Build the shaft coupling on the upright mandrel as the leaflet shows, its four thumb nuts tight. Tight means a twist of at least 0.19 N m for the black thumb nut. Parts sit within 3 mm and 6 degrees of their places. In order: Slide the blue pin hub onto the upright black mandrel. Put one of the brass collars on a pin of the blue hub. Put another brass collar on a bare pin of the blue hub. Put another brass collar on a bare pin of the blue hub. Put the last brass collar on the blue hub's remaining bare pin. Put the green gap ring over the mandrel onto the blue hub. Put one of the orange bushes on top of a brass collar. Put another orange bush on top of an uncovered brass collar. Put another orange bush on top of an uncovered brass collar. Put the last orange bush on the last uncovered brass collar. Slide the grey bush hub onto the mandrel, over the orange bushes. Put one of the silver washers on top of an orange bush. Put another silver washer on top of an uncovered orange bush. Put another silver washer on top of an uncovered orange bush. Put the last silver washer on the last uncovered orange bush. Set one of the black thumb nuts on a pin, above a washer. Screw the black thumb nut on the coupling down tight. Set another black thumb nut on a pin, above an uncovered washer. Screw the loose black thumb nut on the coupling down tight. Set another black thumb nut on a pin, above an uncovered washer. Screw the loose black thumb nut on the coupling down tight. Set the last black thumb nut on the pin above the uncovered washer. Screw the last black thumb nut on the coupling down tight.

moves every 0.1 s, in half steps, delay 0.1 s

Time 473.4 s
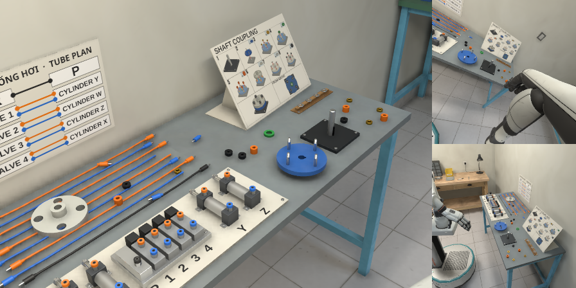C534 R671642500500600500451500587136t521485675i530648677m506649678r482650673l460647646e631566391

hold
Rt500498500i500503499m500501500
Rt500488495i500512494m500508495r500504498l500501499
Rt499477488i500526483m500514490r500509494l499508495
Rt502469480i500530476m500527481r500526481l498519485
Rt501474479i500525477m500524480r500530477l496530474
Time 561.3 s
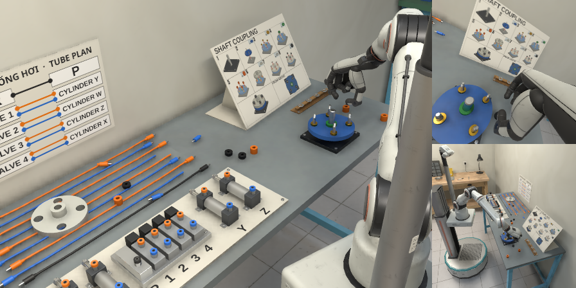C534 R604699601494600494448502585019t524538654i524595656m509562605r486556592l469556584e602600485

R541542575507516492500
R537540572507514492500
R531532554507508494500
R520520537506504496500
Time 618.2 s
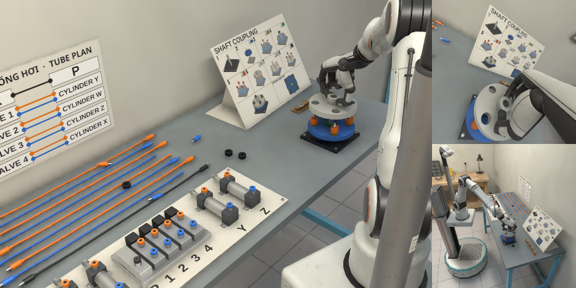C534 R590685578500600500455500589018t524539655i524592657m509564589r486561580l469560572e591576459

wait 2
R500494494
R502496488499498502500
R502496490
hold
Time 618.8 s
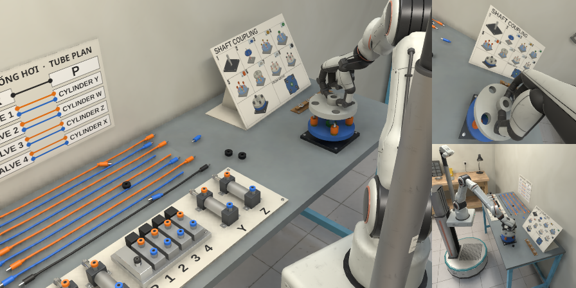C534 R590686577499600499454500589018t524539655i524592657m509564589r486561580l469560572e591576459

hold
R501496498
R501500496
R501504496
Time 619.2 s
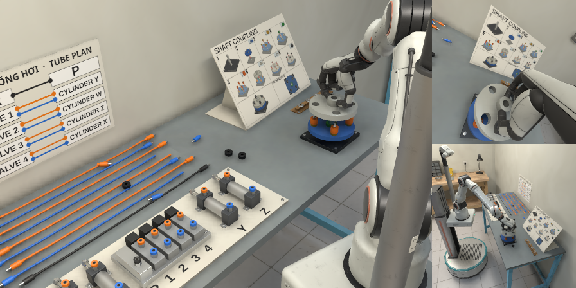C534 R590687577499600499454500589018t524539655i524592657m509564589r486561580l469560572e591576459

R500504496
R499504497
R499504497
R501504498501500503500
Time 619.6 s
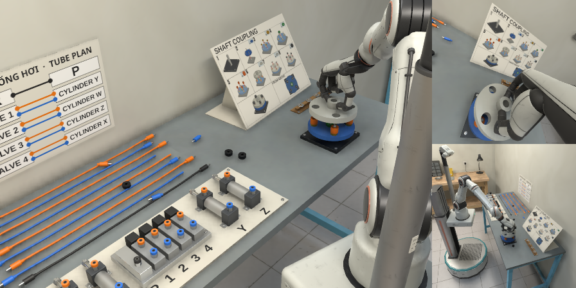C534 R590689577499600499454500589018t524539655i524592657m509564589r486561580l469560572e591577460

R501504496
R501506496
R499506497
R499504497
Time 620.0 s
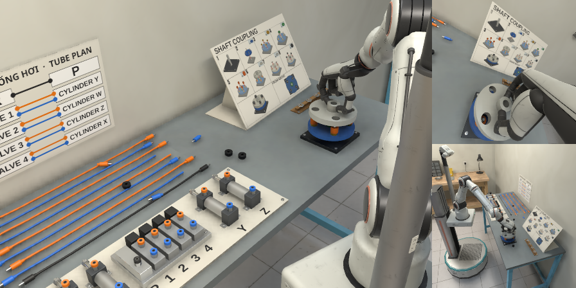C534 R590691577498600500454499589018t524539655i524592657m509564589r486561580l469560572e592577461

R501502498
R501504498
R501504498
R501504498
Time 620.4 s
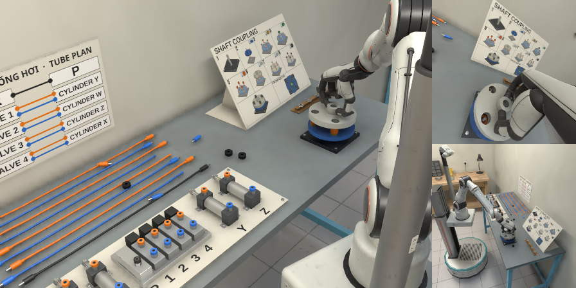C534 R590694577498600500454499589018t524539655i524592657m509564589r486561580l469560572e592578462

R501504498t501520491
R501506498
R501506498
R501506498
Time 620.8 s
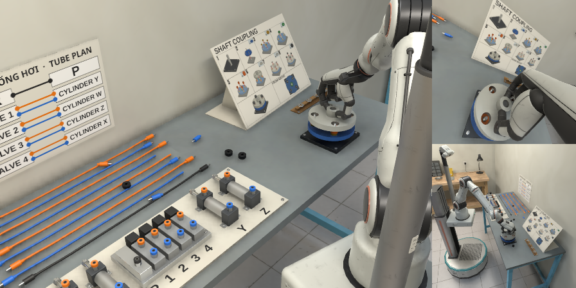C534 R590696577498600500454499589018t524539655i524592657m509564589r486561580l469560572e592579463

R501504498
R501504498
R501504498
R501504498
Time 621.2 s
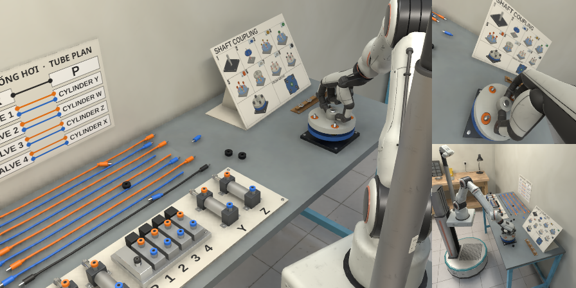C534 R590699577498600500454499589018t524539655i524592656m509564589r486561580l469560572e592579464

R501502498
hold
hold
R501494498
hold
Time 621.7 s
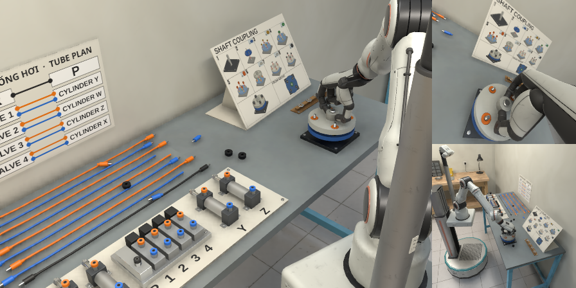C534 R590699577498600500454499589018t524539654i524592656m509564589r486561580l469560572e592579465

hold
hold
R501494498
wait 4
R501498498t501511496i502489496
Rt500501500i500499500
Rt500499500i500501500
Rt500499500i500502500r501500500l499500500
Rt500498499i500502499
Rt499498500i499502500
Rt499494501i499507499m500499505r500498503l501498503
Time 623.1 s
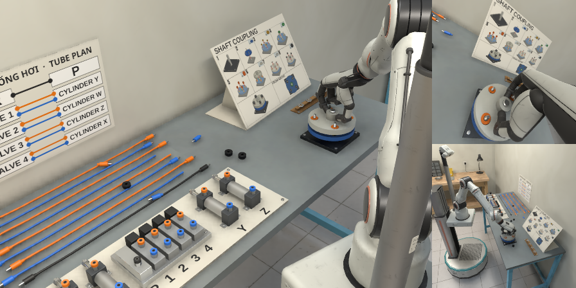C534 R590699577498600500454499589023t524536654i524595657m509564589r487561580l468560572e593579464

Rt499495501i499506500m500498510r499498505l501499505
Rt500498500m500497511r500496507l501498506
Rt500501499m500499510r499498508l502496505
R499498497r499500506l501497505
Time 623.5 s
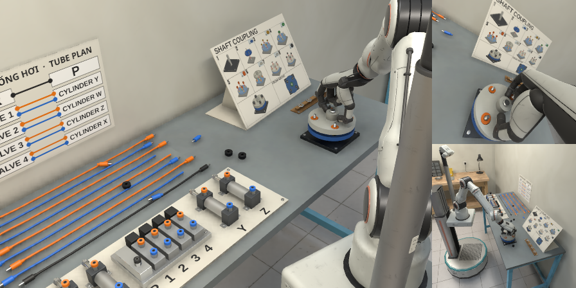C534 R590699577498600500454499589029t523531655i523601656m509562598r486558585l469558577e593579465

Rm500501504r499500506l501499505
Rr500500503l500501504
Rr500500503l501500503
hold
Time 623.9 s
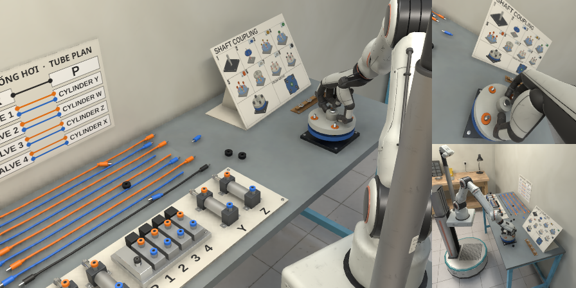C534 R590699577498600500454499589028t523532655i523601656m509562605r486557592l470556583e592579465

R501490498t501506500i501495500r500500501
R501476498
R497456507500502500500t500503500i500499500
R490440526500504500500t500503499i500498499m500500499r500500499l500500499
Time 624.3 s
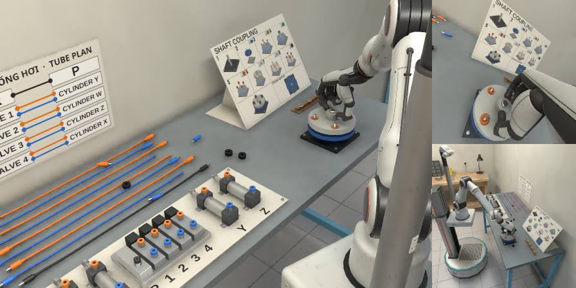C534 R590696577498600500454499589021t524537655i524597656m509562605r486557594l470555585e592579464

R483454551501508498500t501507498i501494498m500500496r500500496l500500497
R476490576501510498500t501510497i501490497m500500495l501500496
R470524591498510499500t500499501i500500501m500500502r500500501l500500501
R470536598501512498500m500500503
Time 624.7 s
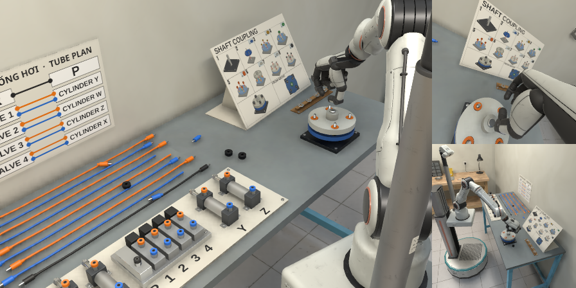C534 R586690590499600499460500592011t524544652i525590654m509562601r486557590l470555582e591581467

R468536597503512499500
R466534596504512500500m499500502r500500501
R470534593505512498500
R472538588505512498500m500500501
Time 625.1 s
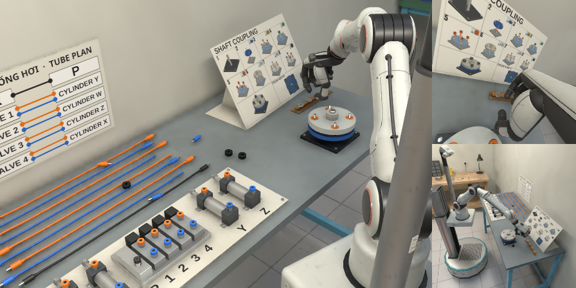C534 R579698612499600498468502595019t524538655i524595656m509562605r486557594l469555584e588596484

R479540569504508500500
R485540541504504500500
R493530519
hold
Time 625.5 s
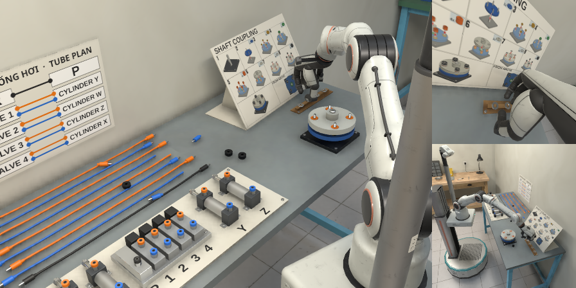C534 R576707625500600498473502596019t524538655i524595657m509562606r486557594l469555585e585611496

hold
hold
R501500498
hold
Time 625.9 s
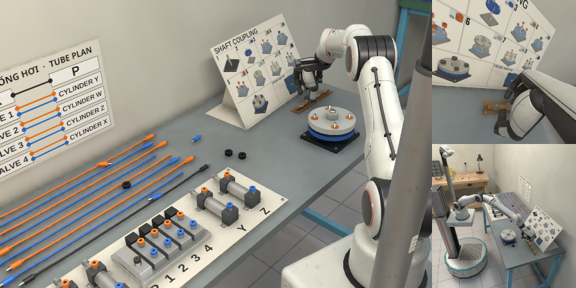C534 R575707626500600500473500596019t524538655i524595657m509562606r486557594l469555585e585612496

hold
hold
R491508497500502500500
R483520494
R483528494
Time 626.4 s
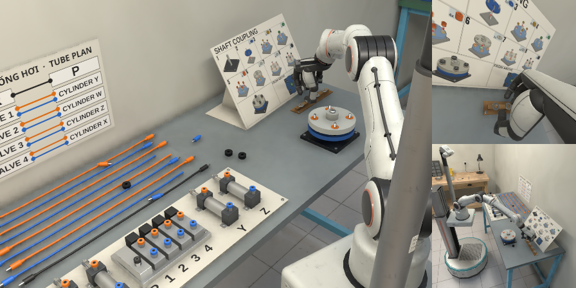C534 R575708626500600500474500597019t524538655i524595657m509562606r486557594l469555585e585612496

R489524496
R495518496
R499512497
R501506498
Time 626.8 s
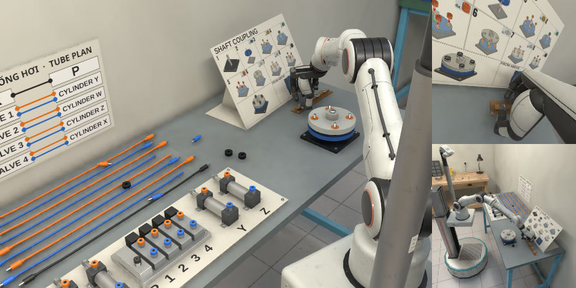C534 R572714625500600500474500597019t524538655i524595657m509562606r486557594l469555585e584614497

hold
hold
Rt501503500i500497500
Rt501509500i501492500
Rt500512500i501488500
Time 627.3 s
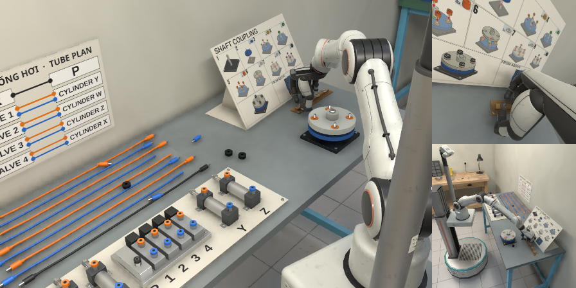C534 R572715625500600500474500597015t524541655i524592657m509562606r486557594l469555585e584614498

Rt500509500i501488500
Rt500495500i500495500
Rt501496498i500499499
Rt501499498i501498498m500500498r500500498l501501498
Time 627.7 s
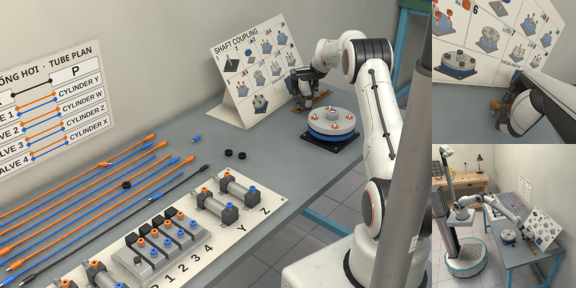C534 R572715625500600500474500597009t524543655i525583657m509562605r486557594l469555585e584614498

Rt501505498i501495498m500499495r500500496l501501496
Rt501506499i501494498r500500496
Rt500503500i499500500m500500502r500500502l500499502
Rt500505499i500498499m500501501r500500501l500500501
